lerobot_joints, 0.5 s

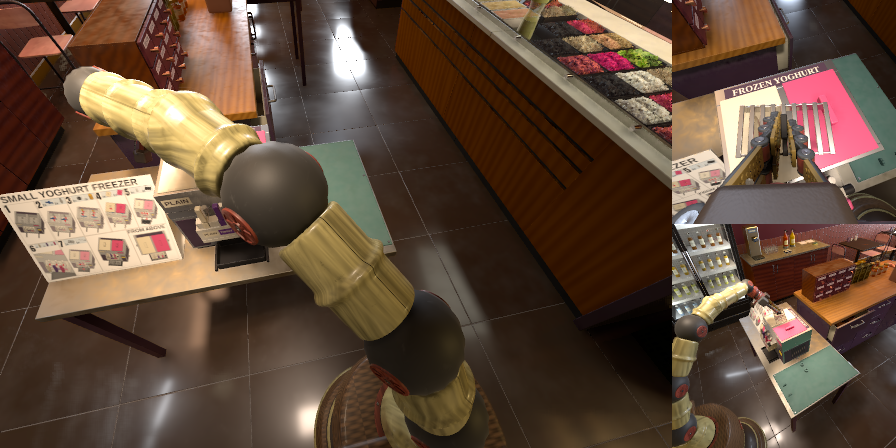R joints -41 28 18 54 -36 62 69, 737 425 397, 59 -17 -79, -27 -96 1, 9. Torso joints 128. Base. Camera 52 183 883, 57 -13 -82, -21 -98 1
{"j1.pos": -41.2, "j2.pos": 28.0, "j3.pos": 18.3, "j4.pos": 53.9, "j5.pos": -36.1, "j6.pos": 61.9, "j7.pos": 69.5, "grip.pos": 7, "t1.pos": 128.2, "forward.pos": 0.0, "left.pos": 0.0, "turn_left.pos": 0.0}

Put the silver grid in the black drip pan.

{"j1.pos": -49.0, "j2.pos": 6.4, "j3.pos": 30.5, "j4.pos": 76.1, "j5.pos": -48.9, "j6.pos": 51.2, "j7.pos": 84.1, "grip.pos": 0, "t1.pos": 128.2, "forward.pos": -0.2, "left.pos": -0.1, "turn_left.pos": 0.0}
